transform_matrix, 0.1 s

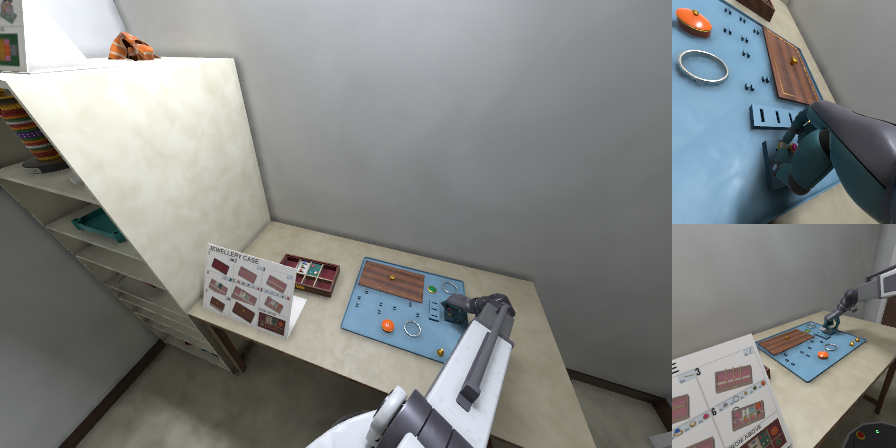R 427 -430 29, -1 0 -100, 94 35 -1, 0, tips 18 35 104, 19 59 104, 7 33 77, -8 30 70, -17 31 62. Base. Camera 37 151 934, 76 -17 -63, -22 -98 0
matrix: -0.347 0.938 -0.012 0.427 0.938 0.347 -0.002 -0.430 0.002 -0.012 -1.000 0.029; gripper: 0.000; thumb: 0.018 0.035 0.104; index: 0.019 0.059 0.104; middle: 0.007 0.033 0.077; ring: -0.008 0.030 0.070; little: -0.017 0.031 0.062
base: 0.000 0.000 0.000

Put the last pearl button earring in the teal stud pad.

matrix: -0.347 0.938 -0.012 0.426 0.938 0.347 -0.002 -0.430 0.002 -0.012 -1.000 0.033; thumb: 0.018 0.037 0.103; index: 0.020 0.056 0.102; ring: -0.008 0.030 0.069; little: -0.017 0.031 0.063
